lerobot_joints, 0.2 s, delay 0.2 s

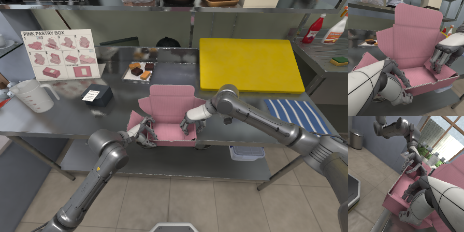R joints 40 43 -47 113 77 -67 -28, 542 -85 899, -1 3 -100, 1 100 3, 32, tips 15 27 134, 26 74 136, 7 76 135, -11 44 71. L joints 2 23 -27 129 25 -65 52, 499 88 887, -2 -63 -78, -100 4 -1, 52, tips 15 -32 135, 24 -52 132, 15 -148 108, -13 -146 106. Torso joints 780. Base. Head 0 49. Camera 130 0 1477, 66 0 -75, 0 -100 0
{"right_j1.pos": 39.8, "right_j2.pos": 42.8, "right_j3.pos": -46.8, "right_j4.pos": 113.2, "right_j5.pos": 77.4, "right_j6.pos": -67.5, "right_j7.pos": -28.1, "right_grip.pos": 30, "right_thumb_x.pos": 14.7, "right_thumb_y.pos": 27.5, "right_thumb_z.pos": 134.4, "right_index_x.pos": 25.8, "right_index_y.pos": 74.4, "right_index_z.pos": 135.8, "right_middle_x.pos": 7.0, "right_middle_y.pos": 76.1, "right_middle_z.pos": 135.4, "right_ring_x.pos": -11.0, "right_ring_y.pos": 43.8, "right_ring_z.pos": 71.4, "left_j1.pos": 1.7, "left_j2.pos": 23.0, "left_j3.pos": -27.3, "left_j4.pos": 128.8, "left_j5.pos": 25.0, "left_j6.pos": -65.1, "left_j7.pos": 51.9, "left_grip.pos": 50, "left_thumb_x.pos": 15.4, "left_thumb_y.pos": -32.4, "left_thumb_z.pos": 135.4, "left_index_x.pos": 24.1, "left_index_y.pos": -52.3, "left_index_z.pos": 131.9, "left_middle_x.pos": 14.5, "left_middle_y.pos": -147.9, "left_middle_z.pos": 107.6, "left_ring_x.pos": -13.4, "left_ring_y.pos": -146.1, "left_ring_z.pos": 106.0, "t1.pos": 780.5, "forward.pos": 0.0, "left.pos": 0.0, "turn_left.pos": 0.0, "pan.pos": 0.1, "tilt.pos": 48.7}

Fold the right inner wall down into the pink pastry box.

{"right_j1.pos": 40.7, "right_j2.pos": 42.2, "right_j3.pos": -48.2, "right_j4.pos": 112.6, "right_j5.pos": 75.4, "right_j6.pos": -68.6, "right_j7.pos": -27.1, "right_grip.pos": 29, "right_thumb_x.pos": 15.1, "right_thumb_y.pos": 27.2, "right_thumb_z.pos": 134.4, "right_index_x.pos": 25.4, "right_index_y.pos": 73.4, "right_index_z.pos": 135.9, "right_middle_x.pos": 7.0, "right_middle_y.pos": 73.9, "right_middle_z.pos": 136.4, "right_ring_x.pos": -11.0, "right_ring_y.pos": 43.9, "right_ring_z.pos": 71.4, "left_j1.pos": 2.3, "left_j2.pos": 23.1, "left_j3.pos": -27.1, "left_j4.pos": 128.0, "left_j5.pos": 27.0, "left_j6.pos": -66.3, "left_j7.pos": 52.7, "left_grip.pos": 35, "left_thumb_x.pos": 15.7, "left_thumb_y.pos": -34.4, "left_thumb_z.pos": 134.9, "left_index_x.pos": 24.1, "left_index_y.pos": -52.4, "left_index_z.pos": 131.9, "left_middle_x.pos": 6.3, "left_middle_y.pos": -140.8, "left_middle_z.pos": 113.1, "left_ring_x.pos": -10.4, "left_ring_y.pos": -143.6, "left_ring_z.pos": 108.1, "t1.pos": 779.9, "forward.pos": 0.0, "left.pos": 0.0, "turn_left.pos": 0.0, "pan.pos": 0.2, "tilt.pos": 48.7}
